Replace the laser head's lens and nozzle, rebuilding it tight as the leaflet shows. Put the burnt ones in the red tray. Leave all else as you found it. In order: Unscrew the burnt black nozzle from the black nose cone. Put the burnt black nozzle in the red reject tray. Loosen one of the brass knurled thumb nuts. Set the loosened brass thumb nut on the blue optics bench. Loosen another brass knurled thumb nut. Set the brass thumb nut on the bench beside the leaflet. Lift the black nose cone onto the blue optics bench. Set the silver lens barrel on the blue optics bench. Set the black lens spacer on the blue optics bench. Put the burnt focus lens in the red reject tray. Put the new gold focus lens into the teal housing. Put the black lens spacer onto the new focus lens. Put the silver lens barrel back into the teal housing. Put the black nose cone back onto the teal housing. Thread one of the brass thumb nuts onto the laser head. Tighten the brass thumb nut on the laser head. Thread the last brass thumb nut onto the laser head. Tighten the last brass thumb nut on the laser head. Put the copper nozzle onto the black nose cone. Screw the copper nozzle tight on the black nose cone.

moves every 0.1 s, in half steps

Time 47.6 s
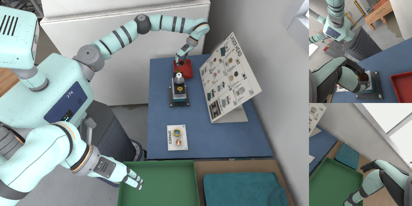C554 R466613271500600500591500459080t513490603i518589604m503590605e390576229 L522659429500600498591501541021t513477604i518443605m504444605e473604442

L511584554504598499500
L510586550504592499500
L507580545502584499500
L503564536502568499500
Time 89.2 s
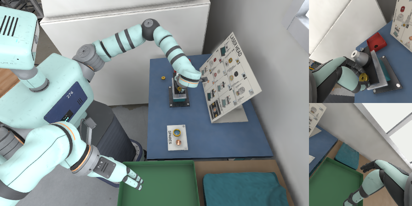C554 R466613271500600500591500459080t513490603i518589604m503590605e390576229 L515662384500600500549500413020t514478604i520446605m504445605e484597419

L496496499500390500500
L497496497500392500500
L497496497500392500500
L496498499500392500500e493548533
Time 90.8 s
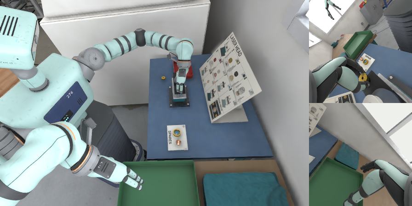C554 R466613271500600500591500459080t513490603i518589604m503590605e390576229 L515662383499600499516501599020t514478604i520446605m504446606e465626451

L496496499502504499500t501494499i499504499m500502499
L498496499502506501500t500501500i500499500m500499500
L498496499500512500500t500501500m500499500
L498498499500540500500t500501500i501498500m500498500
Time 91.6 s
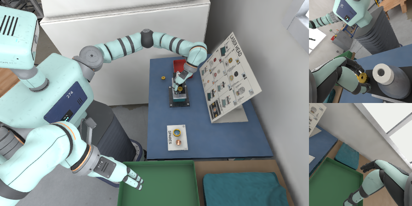C554 R466613271500600500591500459080t513490603i518589604m503590605e390576229 L515662383500600499582500557035t513485605i519438606m503438606e476620439

L497494497500608500500i499498500
L496494499502608499500
L496494499502606499500t500499500i499500500
L496496499502606499500
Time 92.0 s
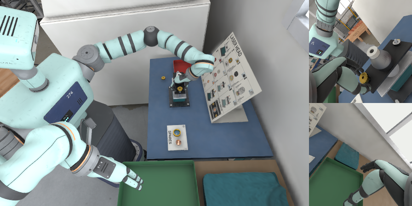C554 R466613271500600500591500459080t513490603i518589604m503590605e390576229 L515662383500600499598500480036t513485605i518437606m503437606e483609424

L496496501502608499500
L498496501502608499500
L498496499500608500500
L498496501500608500500
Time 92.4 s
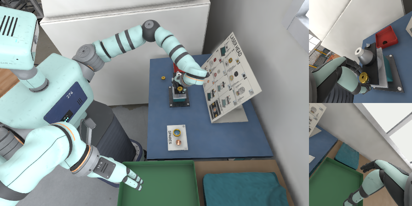C554 R466613271500600500591500459080t513490603i518589604m503590605e390576229 L515662383499600499552500415035t513484605i518437606m503437606e484598417

L496496501501608498500
L496498501501606498500e489480520
L498498501500604500500
L498496499500604500500
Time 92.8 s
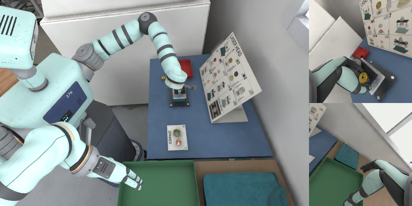C554 R466613271500600500591500459080t513490603i518589604m503590605e390576229 L515662383499600500474499404035t513484605i518437606m503437606e481592423

L498496499500606500500
L498496499500606500500
L498498501498604499500
L498498501498604499500
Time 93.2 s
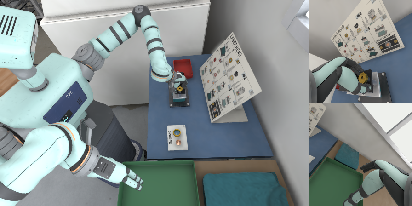C554 R466613271500600500591500459080t513490603i518589604m503590605e390576229 L515662383499600500412500453035t513484605i518437606m503437606e474590436

L498496501498606499500
L498496501498606499500
L499496502498598499500
L499496502496560499500
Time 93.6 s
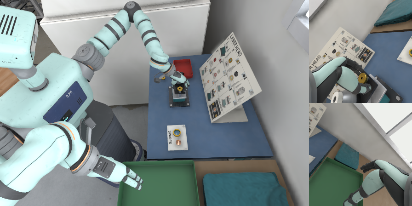C554 R466613271500600500591500459080t513490603i518589604m503590605e390576229 L515662383500600501403500526035t513484605i518437606m503437606e462591451

hold
hold
hold
hold
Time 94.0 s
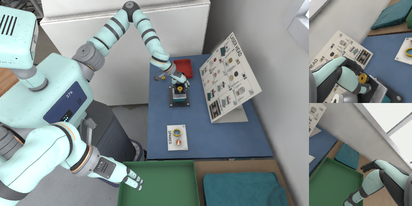C554 R466613271500600500591500459080t513490603i518589604m503590605e390576229 L515662383500600500404500529035t513484605i518437606m503437606e460591453

L498496501500500500500
Lt500494500i500506500m500506500
hold
L498498499502498501500t499494500i500507500m500506500
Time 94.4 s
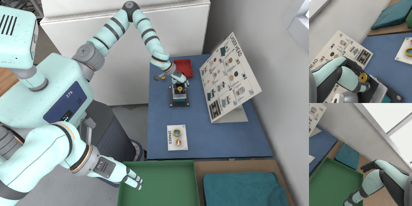C554 R466613271500600500591500459080t513490603i518589604m503590605e390576229 L515662383500600500404500529026t513480605i518442606m503442606e460591453

Lt499495500i500507500m500506500
L498498499500498500500t500500499i500502499m500504499
Lt501493498i500505498
L498496501500494500500t501487496i499509497m500503498
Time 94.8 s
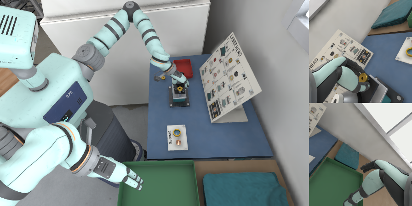C554 R466613271500600500591500459080t513490603i518589604m503590605e390576229 L515662383500600500404500527023t513479604i518444605m503444606e461591452

L496496501500490500500t502482495i499512497m500505498
L498496499500474500500t501483495
L498496499500448500500
L498496499500424500500
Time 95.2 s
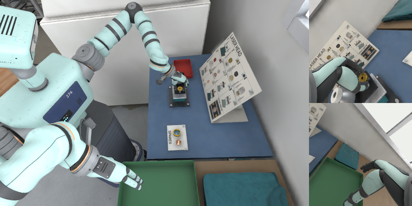C554 R466613271500600500591500459080t513490603i518589604m503590605e390576229 L515662383499600500400499498021t513478604i518444606m503444605e464592450

L498496499500406500500e555494434
L498496499502394501500
L498496499502390501500
L498496501502390499500
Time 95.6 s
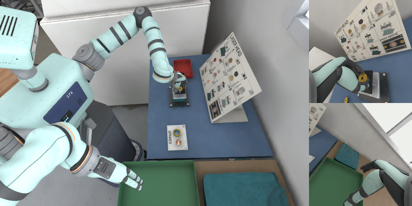C554 R466613271500600500591500459080t513490603i518589604m503590605e390576229 L516662383500600499432499427021t512478604i518444606m503444605e475591435

L496496501502390501500
L496496501502390501500
L496496501502392501500
L496496501502392501500
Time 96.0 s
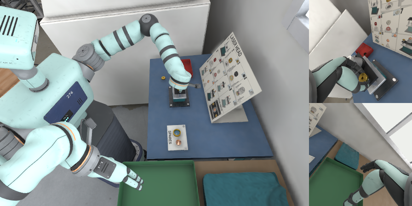C554 R466613271500600500591500459080t513490603i518589604m503590605e390576229 L516662384500600500509500400021t512478604i518444606m503444605e482593421

L496496501500392500500
L496496499500392500500
L496496499500392500500
L496496499500392500500
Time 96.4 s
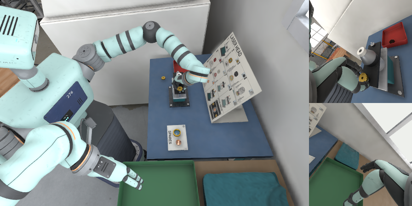C554 R466613271500600500591500459080t513490603i518589604m503590605e390576229 L516662384500600500580500440021t513478604i518444606m503444605e484599418

L496496499500392500500e499556527
L496496499501392498500
L496498499501392498500
L496496499500392500500
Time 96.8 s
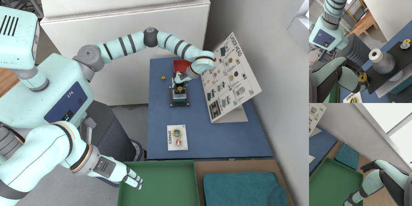C554 R466613272500600500591500459080t513490603i518589604m503590605e390576229 L515662384500600500598500518021t513478604i518444606m503444605e482612427

L496496499500392500500
L496498499500392500500
L497496497500390500500
L497496497501390498500e445548566
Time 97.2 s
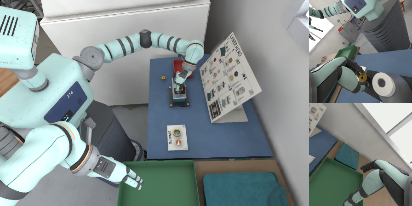C554 R466613271500600500591500459080t513490603i518589604m503590605e390576229 L515662384499600501553499585021t513478604i518444606m503445605e474623442

L497496497499390498500
L499496498498414499500
L499496498498460499500
L499496498
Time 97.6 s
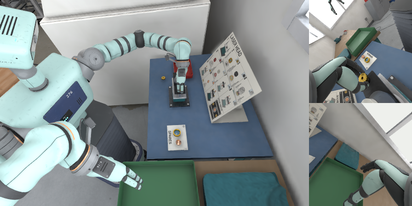C554 R466613271500600500591500459080t513490603i518589604m503590605e390576229 L515662384500600500506500600021t512478604i518444606m503445605e464629452

L499496498500500500500t503484496
hold
Lt501492498i500506498m500502499
Lt499500500i500501500m500499500
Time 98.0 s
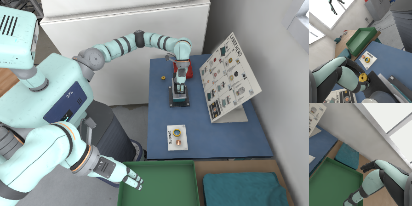C554 R466613271500600500591500459080t513490603i518589604m503590605e390576229 L515662384499600500506500600022t513479604i518444606m503445605e464629452

L498496499500504500500t499501500i500499500
L498496499500508500500t499501500i500498500m500498500
L496498499501526498500t500501500i500498500m500498500
L496498499501556498500t500502500i500497500m500497500
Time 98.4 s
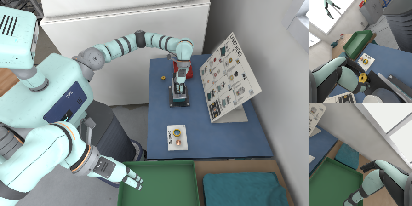C554 R466613271500600500591500459080t513490603i518589604m503590605e390576229 L515662384500600500522500598026t513481605i518442606m503442605e465628451

L498496499500582500500t500506500i500494500m500494500
L499496498500598500500t500505500
L497496497502606501500t500502500i500497500
L496494499502610501500
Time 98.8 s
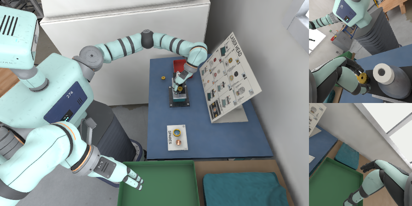C554 R466613271500600500591500459080t513490603i518589604m503590605e390576229 L515662384500600500583501556036t513485605i518436606m503437605e476621438

L496494499500610500500
L497494497501608498500
L496494499502608499500
L498496501502610499500
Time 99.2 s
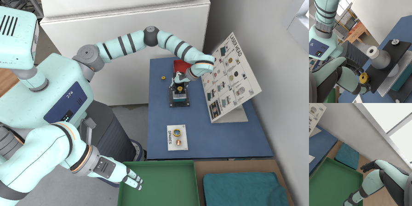C554 R466613271500600500591500459080t513490603i518589604m503590605e390576229 L515662383500600499597500477035t513484605i518436606m503437605e483609424

L498496499502610499500
L496496499502610499500
L496496501502610499500
L498496501500610500500
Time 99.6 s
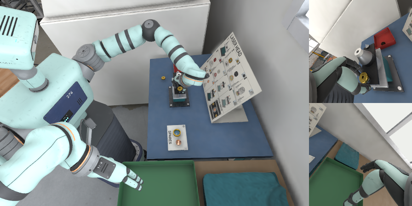C554 R466613271500600500591500459080t513490603i518589604m503590605e390576229 L515661383500600500548500412035t513484605i518436606m503437605e484597417

L498496501500608500500e491474512
L498498501500608500500
L498498501500608500500
L498496499500608500500
